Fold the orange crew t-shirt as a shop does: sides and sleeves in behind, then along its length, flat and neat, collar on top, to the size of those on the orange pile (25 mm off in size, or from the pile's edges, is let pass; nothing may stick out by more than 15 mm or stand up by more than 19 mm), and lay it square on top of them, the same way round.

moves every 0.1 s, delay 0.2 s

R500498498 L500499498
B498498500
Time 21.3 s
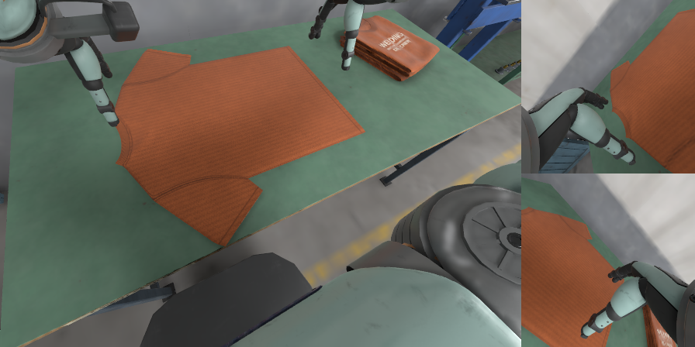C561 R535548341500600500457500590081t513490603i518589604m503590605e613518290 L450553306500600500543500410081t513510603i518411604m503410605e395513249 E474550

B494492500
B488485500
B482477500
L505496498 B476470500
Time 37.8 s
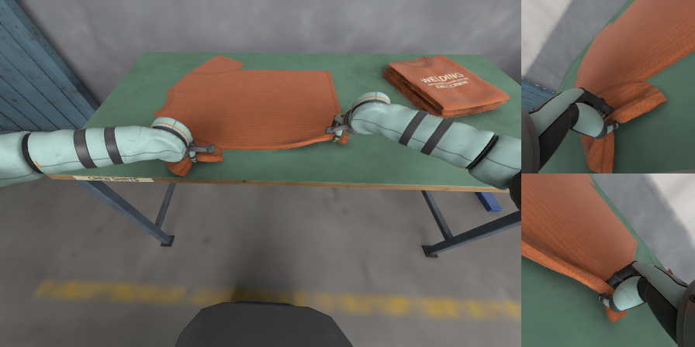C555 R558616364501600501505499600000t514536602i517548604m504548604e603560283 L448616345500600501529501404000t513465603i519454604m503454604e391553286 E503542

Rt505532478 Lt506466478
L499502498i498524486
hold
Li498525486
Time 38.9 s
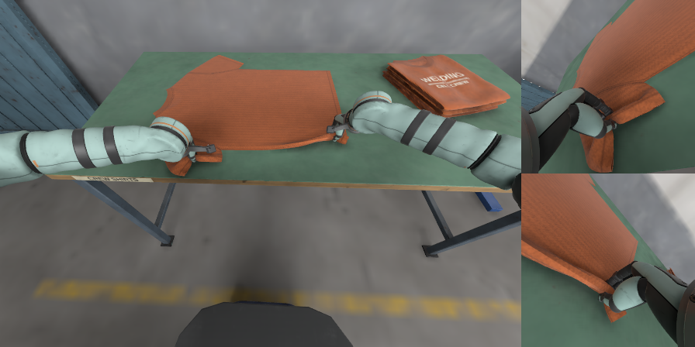C555 R558615363500600500505500600000t514536602i517549605m504548604e604559281 L448615343500600500529500404000t512464603i518454605m502455604e390552285 E503542

R499490493m500488494 L500488492499500500500
R500493492i499475486 L500491493
R500496491499500500500 L500495492500501500500i498526485
R499497489i499474486 L500496489
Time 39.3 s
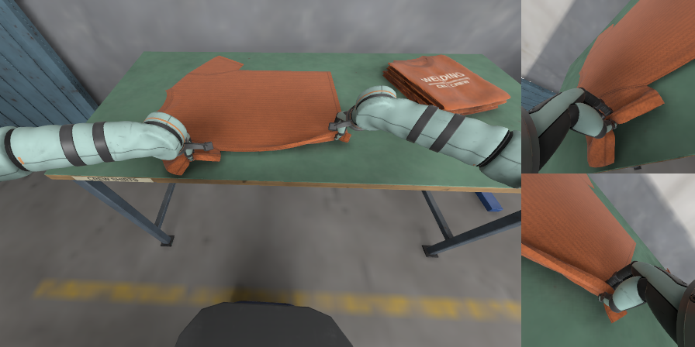C555 R558611361500600500505500600000t514536602i517548605m502547604e605557281 L448610341500600499529499404000t512463603i518454605m502455603e389549284 E503542

R499497487 L500496487500501500500
R500497485t505533478 L499496485499501500500
R499497483 L499496483499501500500
R499497482t505534478 L499497482500502500500
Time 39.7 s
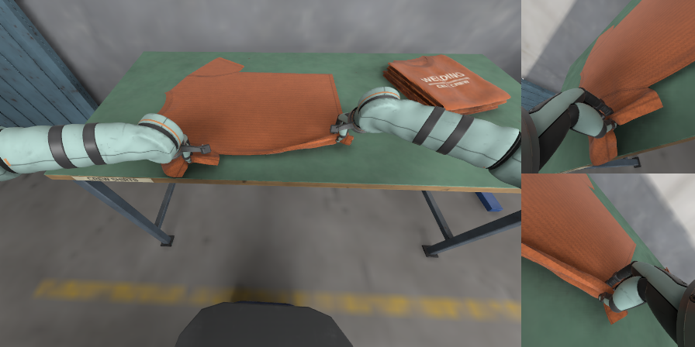C555 R558610355500600499505501600000t513536602i517548605m501546604e608556278 L448609336500600499528499404000t512463603i518455605m502455603e387548282 E503542

R499498482 L499498482
R499498481 L500497482500501500500
R499498481 L499497482
R500498482i499473485m504489494 L499497482499501500500
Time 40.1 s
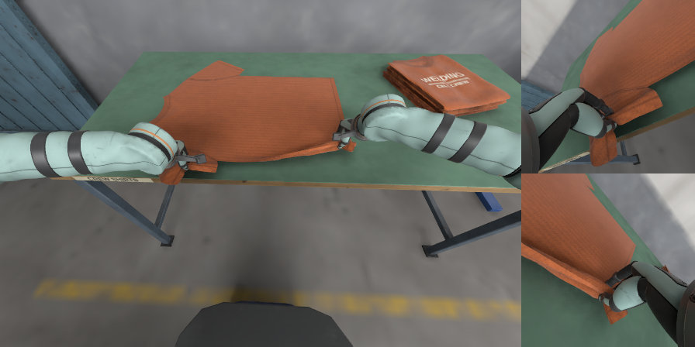C555 R557610349500600499505501600000t513536603i517549605m501546604e612555275 L447608329500600500526500403000t512463603i518455605m502455603e384547279 E503542

R499497483 L500497483499502500500
R499497484t505534477m502488494 L500497484
R500498485 L499497486500501500500
R500498487 L499497488500501500500
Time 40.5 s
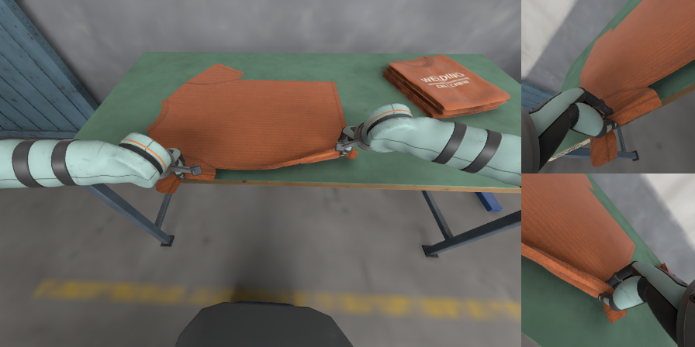C555 R557609341500600499505501600000t514536603i517548605m506547604e615554272 L447607322500600499524499403000t512463603i518455605m502455603e382546277 E503542

R500497490 L500496490500501500500
R499497493 L500496492500502500500
R499497495 L500495495
R500496498 L500493499499502500500
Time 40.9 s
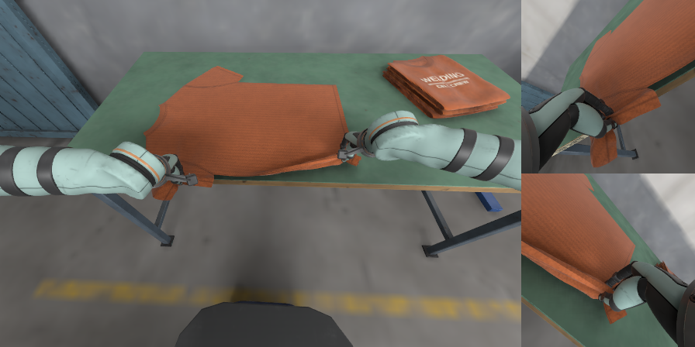C555 R557609337500600499505501600000t513536603i517548605m501546604e616554270 L447606317500600500522500402000t512463603i518455605m502455603e381545275 E503542

R500495500499500500500 L500491502500502500500
R500495502 L500488506500503500500
R500495503499500500500 L501486510500503500500
R500494505 L501484512500502500500
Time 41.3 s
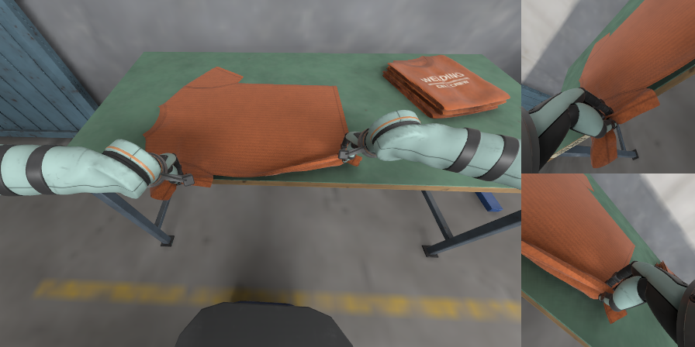C555 R556607336500600498505502600000t513536603i517548605m501546604e616553271 L447603318500600499519499402000t512463603i518455605m502455603e380543274 E503542

R500493506499500500500 L501482514501502500500
R500494506 L501481516501503500500
R501494507499500500500 L501482517500503500500
R501494507 L501481518500503500500
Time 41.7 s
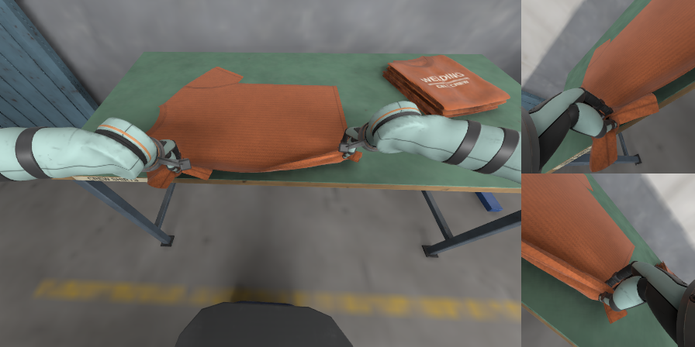C555 R557605339500600496505504600000t513537603i517548605m501546604e615552272 L447597324500600499515499401000t512463603i518455605m502455603e381540275 E503542

R500494507499500500500 L501482518500503500500
R501494507 L501484518501503500500
R501494507499500500500 L501485517501502500500
R500495507499500500500 L501486517500502500500
